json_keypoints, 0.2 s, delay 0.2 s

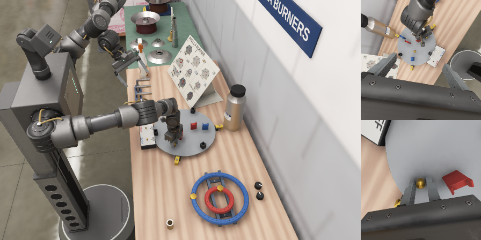R 577 -25 933, 1 0 -100, 67 74 0, 26. L 419 88 1328, 45 -22 -87, -88 -25 -40, 110. Base. Camera 459 -1024 2138, 11 70 -71, 99 -16 -1
{"right": {"points": [576.2, -24.4, 1053.4, 561.3, -41.7, 933.3, 592.4, -7.6, 933.4]}, "left": {"points": [364.8, 114.5, 1431.4, 361.4, 72.1, 1301.8, 476.2, 104.8, 1353.2]}, "base": [0.0, 0.0, 0.000]}

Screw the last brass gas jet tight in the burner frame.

{"right": {"points": [576.2, -24.0, 1053.3, 569.1, -46.6, 933.5, 583.4, -2.7, 933.2]}, "left": {"points": [364.6, 114.5, 1431.6, 361.3, 72.1, 1301.9, 476.1, 104.8, 1353.4]}, "base": [-0.1, 0.0, 0.000]}
